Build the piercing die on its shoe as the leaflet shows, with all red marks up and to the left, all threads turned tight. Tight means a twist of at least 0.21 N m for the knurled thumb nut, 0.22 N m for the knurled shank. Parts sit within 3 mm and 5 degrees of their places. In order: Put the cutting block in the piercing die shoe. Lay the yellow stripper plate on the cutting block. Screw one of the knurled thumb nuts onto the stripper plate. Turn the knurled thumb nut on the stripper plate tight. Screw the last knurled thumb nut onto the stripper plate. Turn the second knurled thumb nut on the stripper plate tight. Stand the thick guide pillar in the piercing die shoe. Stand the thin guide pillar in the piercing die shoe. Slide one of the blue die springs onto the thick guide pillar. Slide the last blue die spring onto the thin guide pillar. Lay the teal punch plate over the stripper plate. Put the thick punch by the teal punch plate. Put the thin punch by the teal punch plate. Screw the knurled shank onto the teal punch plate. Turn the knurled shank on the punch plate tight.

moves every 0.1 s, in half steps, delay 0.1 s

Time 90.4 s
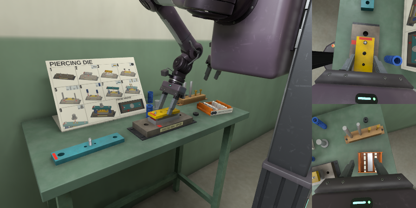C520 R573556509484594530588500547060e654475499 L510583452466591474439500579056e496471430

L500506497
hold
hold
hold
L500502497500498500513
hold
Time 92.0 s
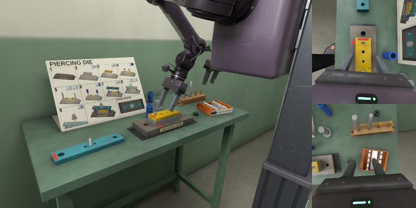C520 R567563502483596520576500565050e646472505 L509576452463591480450499587069e496463428

R467538460491466491500e448512529 L438462459500534497500
R468538458491466491500e447516526 L434466455500534497500
R472540460491466491500 L434468455501536498500
R472540463493466490500 L435470454501536498500
R477540464494466488500 L434472455500534497500e438468424
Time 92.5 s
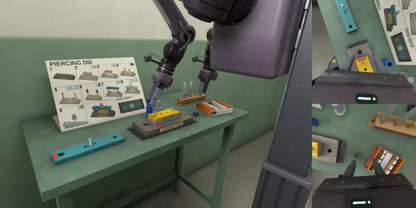C520 R559573493487599508553500585050e633475511 L493567442461592492479499598060e484451417

R477542467495466489500 L430476453500534497500e428486412
R481542472495466489500 L430478453501534498500e419506396
R488538479495466489500 L430480453501536498500e420520377
R496532488497468490500 L433480453500536497500e431526363
R500524493499474492500 L435480454498536499500e442540351
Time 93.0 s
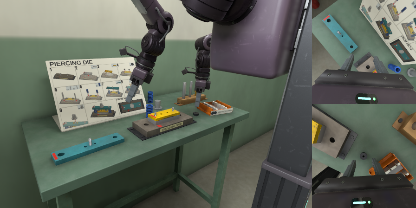C520 R554585486496600501523500597050e613477515 L474561430463593505513499599060e464448389

R502514497499484494500 L433482453500536500500e457558339
L431484451498534499500e478562335
L431486451498534499500e500570341
R501498498 L433488453500536500500e520576350
L434492451498536499500
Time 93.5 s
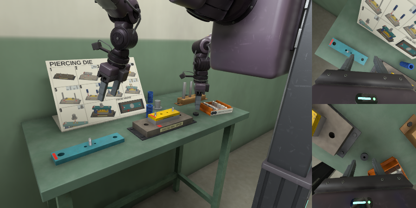C520 R554588485500600500513500599050e608478515 L455557417468593517545500589060e456463345

L436494455498534499500
L448496463500528500500
L464498475500520500500
L480498486499512502500
hold
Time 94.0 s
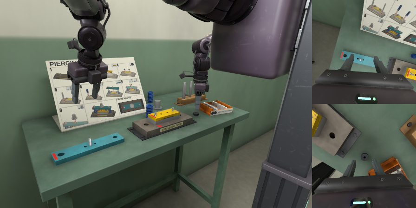C520 R553588485500600500513500599050e608478515 L441556407475594523567500574060e465476319

L503498500500500500500
hold
hold
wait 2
R500500500 L504498501
hold
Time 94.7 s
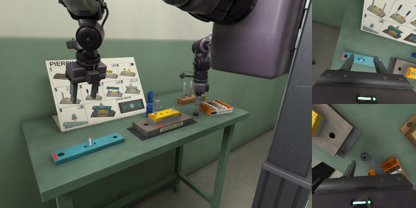C520 R554588485500600500513500599050e608478515 L441556407475594523567499574060e466476319

hold
L503498500
hold
R503502500500498500494
R503512500
R502524501e499524502
R503532502e501536498
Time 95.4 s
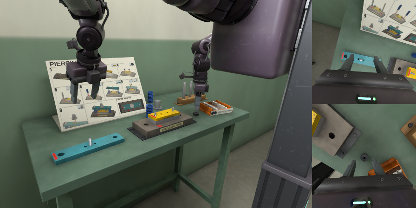C520 R553590486500600500512500599049e608480515 L441556407475594523567500574060e465476319

R503534502e498530499
R503530500
R501524498
R501514498
R503504500
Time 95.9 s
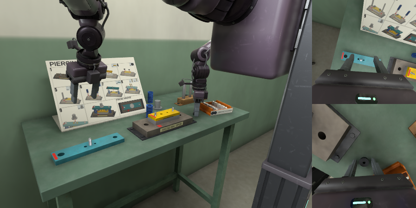C520 R553598486500600500512500599044e607485515 L441556408475594523567500574060e465476319

hold
R503498500500500500460
R503498500500500500460
R503500500502500501460
R503500500
hold
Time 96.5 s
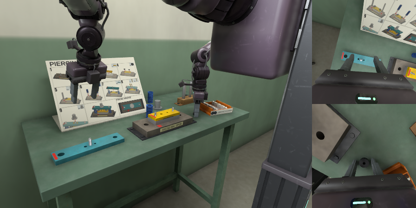C520 R553598486500600500512500599036e607486515 L441556407475594523567500574060e465476319

R501498498500500500472
hold
hold
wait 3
R502482501500498500500
R498464499500492500500
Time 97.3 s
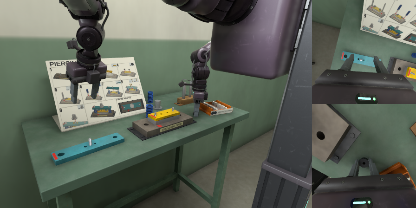C520 R553598486500600500512500599028e607486515 L441556407475594523567500574060e465476319

R488446486500482500500
R471434475500472500500
R455430463500466500500
R445434453498464499500
R437446448498464499500e419470487
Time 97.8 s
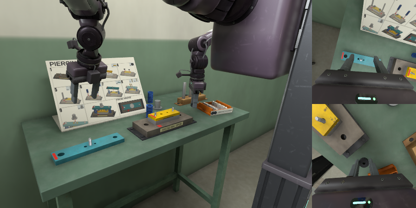C520 R547583481499600500492500600028e602479515 L441556408475594523567500574060e465476319

R430460443500464500500e409476480
R425474440500464500500e402488472
R422482437500464500500e401492464 Le495492507
R421490434499464502500e403496453
R423492436499466502500
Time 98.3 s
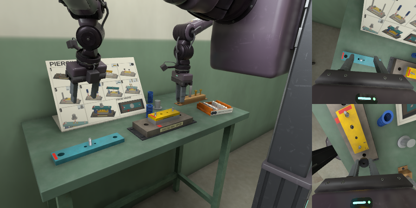C520 R526573465501600500458500591028e577473508 L441556407475594523567500574060e465476319

R420488436500466503500
R424492438502464501500
R437502448500466500500
R452510461499468502500
R473518479499474502500
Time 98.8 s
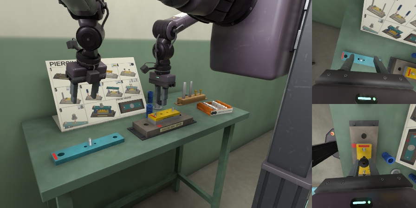C520 R505572448501600500430500572028e555473493 L441556407475594523567499574060e465477319

R493520493499476502500
R503512500499456502500
R503502500499432502500
R503498500500420500500
R503498500500420500500
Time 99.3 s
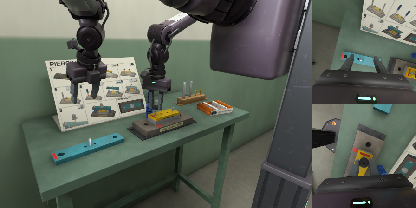C520 R501576445500600499407500538028e551472488 L441556408475594523567500574060e465477319

R503498500500420500500
R503498500500424500500
R504498501500454500500
hold
hold
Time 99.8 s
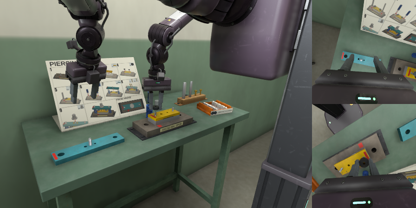C520 R501576445501600500404500472028e549466485 L441556407475594523567499574060e465477319

hold
R502504501
R502508501
R503510500
R503510500500498503500
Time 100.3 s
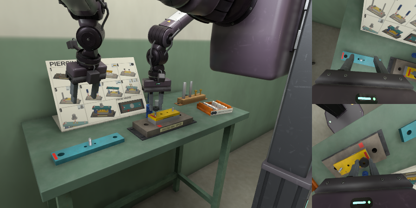C520 R501578445501600500404501472028e549467485 L441556407475594523567499574060e465477319

R503510500
R503508500500500500500
R503504500
hold
hold
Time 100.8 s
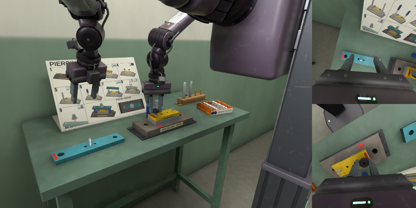C520 R501580445500600500404500471028e549468485 L441556407475594523567500574060e465477319

R503504500
R503508500
R503510500
R503508500
hold
hold
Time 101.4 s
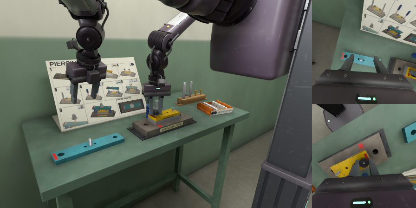C520 R501582445500600500404500471028e548470485 L441556407475594523567499574060e465477319

R504500498500546500500
R504500498500590500500
R504500498499606502500
R504500498499608502500
R504500498500606500500
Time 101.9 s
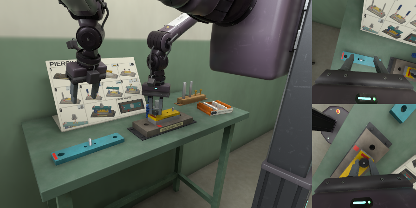C520 R501582445500600500406500534028e550477488 L441556408475594523567499574060e465477319

R504500498500606500500
R501500498499608502500
R501500498500608500500
R501500498500608500500e503530500
R501500498500608503500e502508501
